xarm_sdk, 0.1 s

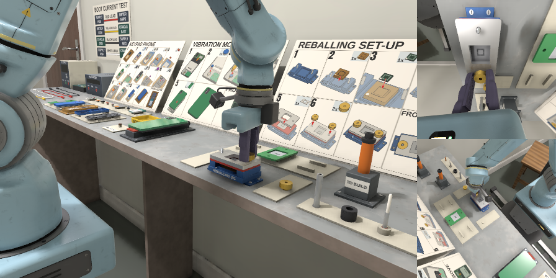R 419 -194 55, 0 0 -100, 97 22 0, 21. Camera -29 -548 237, 66 70 -27, 73 -69 2
arm.set_servo_cartesian([419.3, -194.4, 54.5, 180.0, 0.0, 102.9])
arm.set_gripper_position(242)

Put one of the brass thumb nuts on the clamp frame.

arm.set_servo_cartesian([420.8, -201.0, 55.5, 179.5, 0.2, 75.4])
arm.set_gripper_position(0)
